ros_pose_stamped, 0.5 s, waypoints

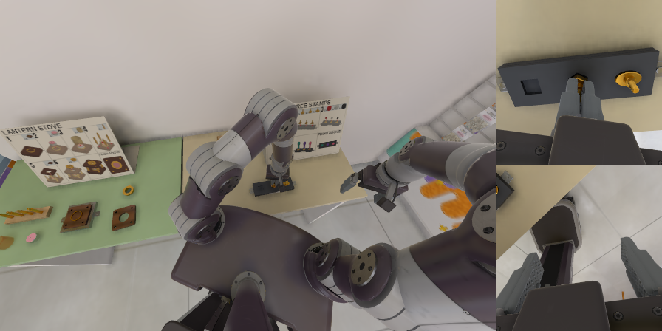R 303 -256 276, 1 1 -100, 0 -100 -1, 94. L 357 12 54, 0 0 -100, 22 -97 0, 6. Base. Camera 5 21 782, 47 17 -87, 33 -94 0
right_pose: {position: {x: 0.3031, y: -0.2562, z: 0.2759}, orientation: {x: -1.000, y: 0.000, z: -0.005, w: 0.003}}
right_gripper: {position: 0.0940}
left_pose: {position: {x: 0.3572, y: 0.0125, z: 0.0538}, orientation: {x: 0.994, y: 0.112, z: 0.001, w: 0.002}}
left_gripper: {position: 0.0063}
base: {forward: 0.0000, left: 0.0000, turn_left: 0.000}

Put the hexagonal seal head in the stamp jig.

right_pose: {position: {x: 0.3030, y: -0.2563, z: 0.2758}, orientation: {x: -1.000, y: 0.000, z: -0.005, w: 0.002}}
left_pose: {position: {x: 0.3567, y: 0.0120, z: 0.0484}, orientation: {x: 0.993, y: 0.121, z: 0.002, w: 0.001}}
left_gripper: {position: 0.0002}
